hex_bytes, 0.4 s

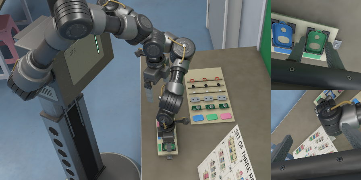R -15 928 994, 0 100 0, 52 0 85, 110. L 8 1319 1037, 0 100 0, 0 0 -100, 43. Camera 1349, -7 68 73, 99 11 0

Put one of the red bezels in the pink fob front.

8008008008008008000008077CF7968008008009AC
